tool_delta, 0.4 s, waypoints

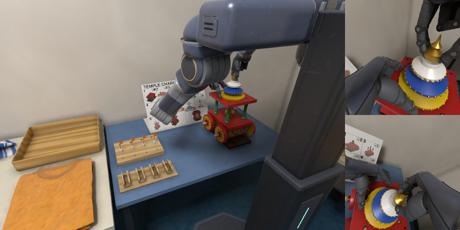R 319 307 928, -1 100 1, 15 -1 99, 23, tips 13 27 124, 23 65 125, 6 64 125, -10 43 56, -22 42 51. L 271 400 955, 60 76 -24, -45 8 -89, 96, tips 17 10 123, 24 -104 125, 6 -106 125, -10 -40 66, -22 -39 60. Base. Camera 625, -1 49 87, 100 2 0

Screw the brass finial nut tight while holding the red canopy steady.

R500501501501499497499t500499500i500501500m500501500r500500500l500500500 L497502506498499499500t497498500i500499499m498504501r500500500l500501500 B500499500
